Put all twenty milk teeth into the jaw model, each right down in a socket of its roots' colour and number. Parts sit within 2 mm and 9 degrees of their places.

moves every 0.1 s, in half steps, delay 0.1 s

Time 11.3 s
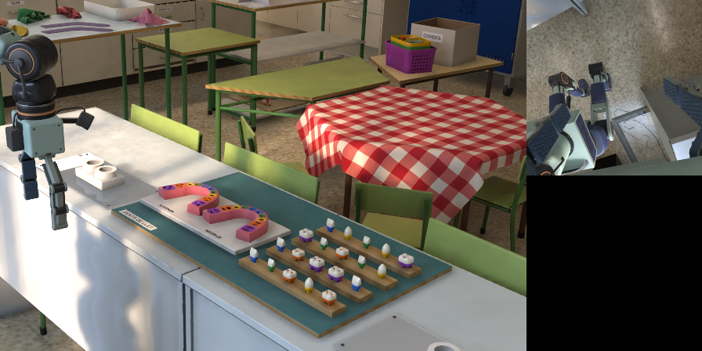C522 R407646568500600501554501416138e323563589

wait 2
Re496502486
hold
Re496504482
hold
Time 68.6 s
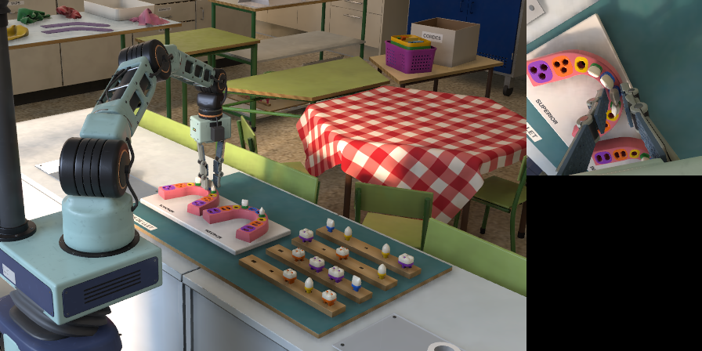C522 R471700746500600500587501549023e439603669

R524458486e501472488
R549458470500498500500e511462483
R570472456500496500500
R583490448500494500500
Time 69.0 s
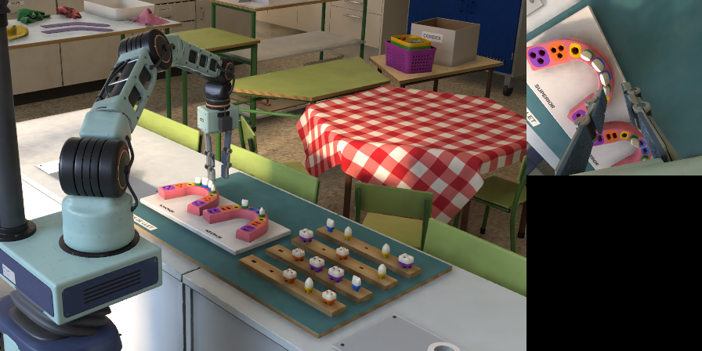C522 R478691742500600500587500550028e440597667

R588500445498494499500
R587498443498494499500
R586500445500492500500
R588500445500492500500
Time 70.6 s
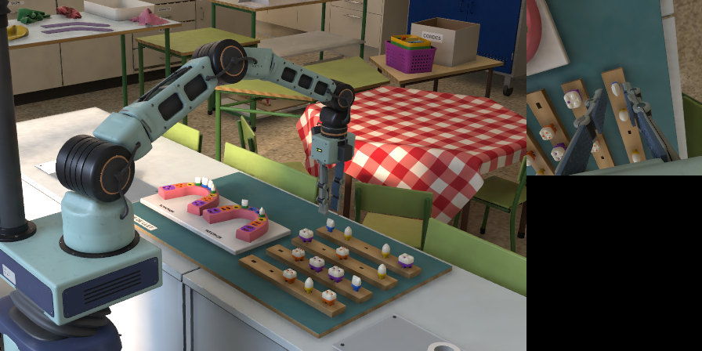C522 R548696697499600500576501565028e481597649

R501510498
R500504500
hold
hold
R500514500500498500500
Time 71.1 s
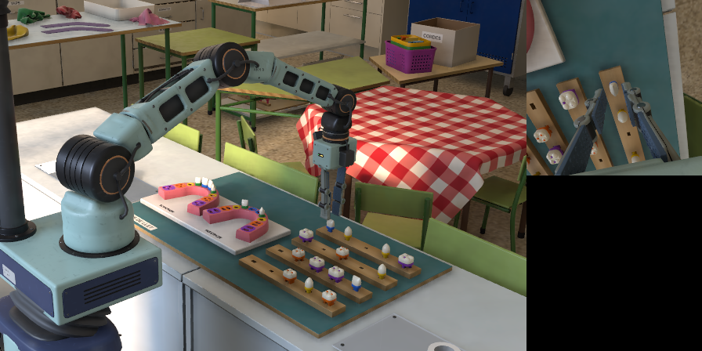C522 R549698696500600500576500565028e482598649

R501526498500496500500e498514509
R501530498
R500524500
R499516502
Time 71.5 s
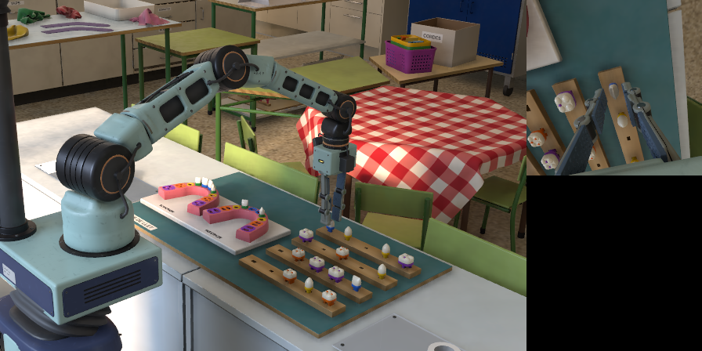C522 R549702696500600500575500566028e482600650

R500510500500500500480
R500504500
R500502500
hold
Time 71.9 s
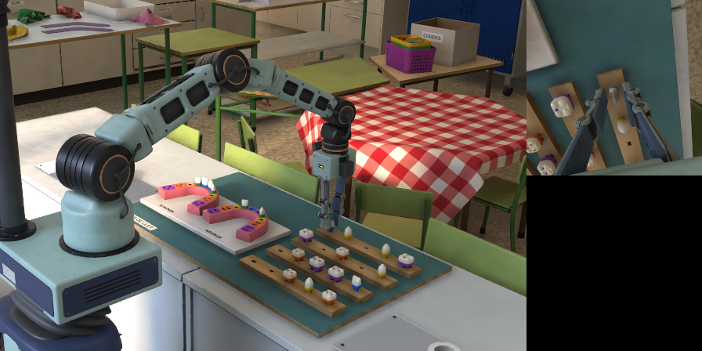C522 R549705696500600500575500566023e482602650

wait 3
R500500500500500500504
hold
hold
R500486500
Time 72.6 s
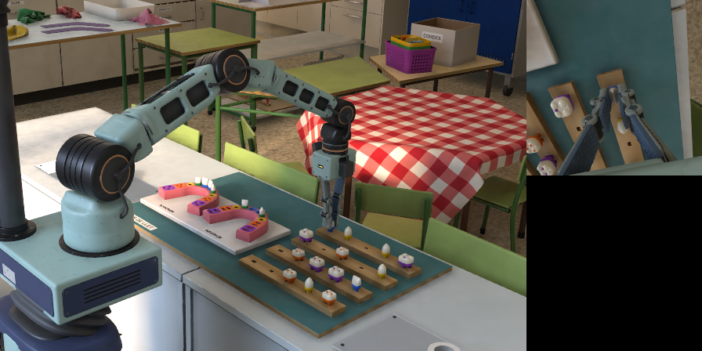C522 R549705696500600500575500566013e482602650

R499466502
R493438502500498500500
R484420505498494499500
R462422513498492499500
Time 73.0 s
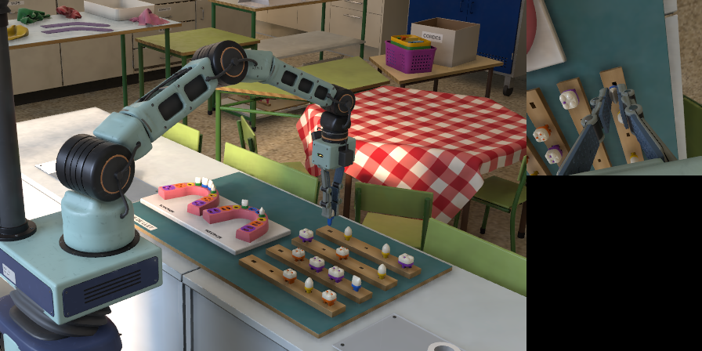C522 R548695697500600500574500567013e481598649

R436440521499490502500
R416468531499490502500
R407490532499490502500
R401500532500490500500
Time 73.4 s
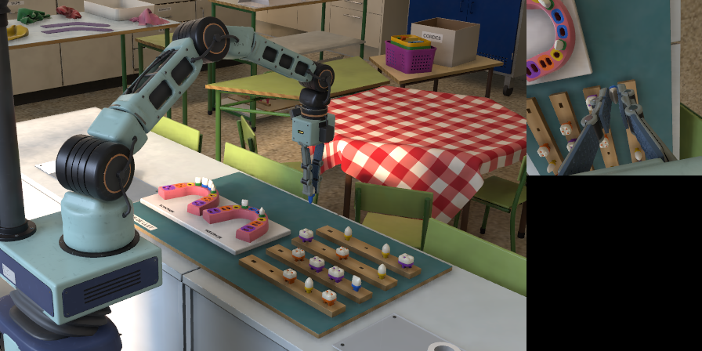C522 R533684702500600500569500572013e471585649

R403500534500490500500e440472512
R406500533499490502500e442480513
R409502533499490502500
R424502527500492500500
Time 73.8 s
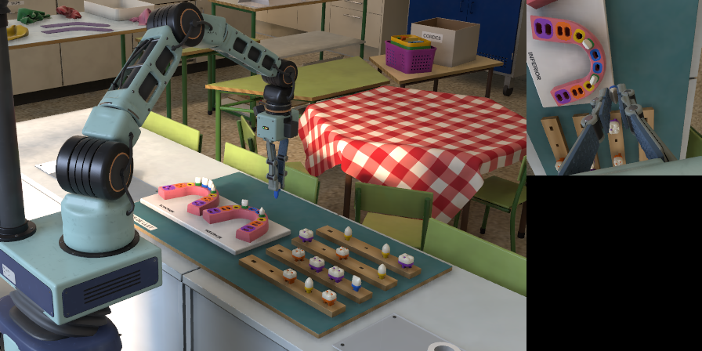C522 R512685709500600500563500577013e458579651

R437506519500494500500
R459510514
R478510508
R493508502500500503500
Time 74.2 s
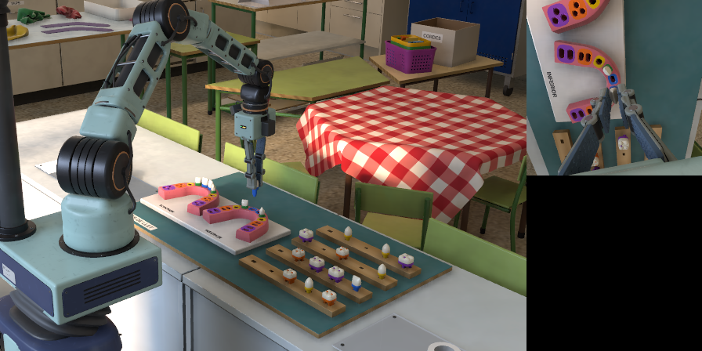C522 R500686713501600500561500580013e451576653

hold
hold
hold
R500512500
